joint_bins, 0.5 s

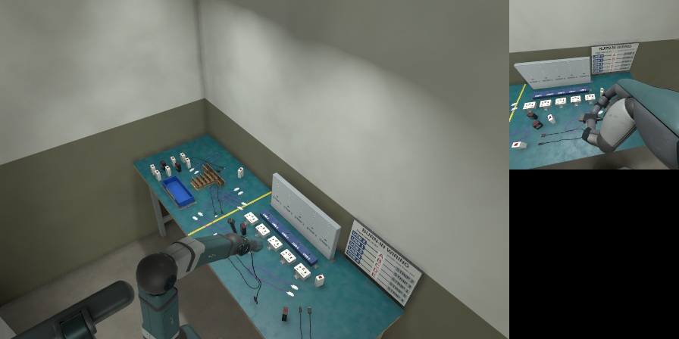R joints 78 -2 131 12 64, 197 -450 463, 59 -17 -79, -56 -79 -25, 4, tips 17 32 109, 19 57 111, 6 45 63. Torso joints 819. Base. Camera -468 156 1617, 55 -53 -65, -68 -73 1

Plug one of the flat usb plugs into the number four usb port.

128 110 77 215 130 0 128 128 128 128 128 128 128 128 128 128 128 128 128
